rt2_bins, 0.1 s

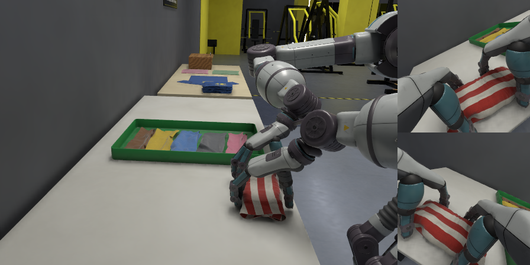R 565 221 27, -2 20 -98, 100 9 0, 108, tips 21 -6 153, 30 122 154, 6 122 155. L 568 342 27, -2 -19 -98, -99 11 0, 108, tips 21 7 154, 30 -122 155, 6 -122 154. Base. Camera 681 1133 465, 7 -95 -32, -100 -8 2

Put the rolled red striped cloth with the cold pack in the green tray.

0 128 128 128 128 128 128 28 128 128 128 128 126 128 128 127 128 128 128 128 128 128 128 25 128 128 128 128 128 128 128 130 128 128 128 128
